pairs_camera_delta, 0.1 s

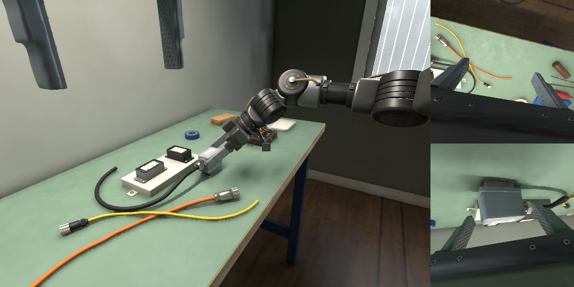R -5 29 717, -71 61 34, -9 40 -91, 101. L -77 -69 204, 4 92 39, -55 35 -76, 110. Camera 370, -4 -92 -39

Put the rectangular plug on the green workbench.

R: position x=+14 y=-11 z=-6 | L: position x=+0 y=+0 z=+0
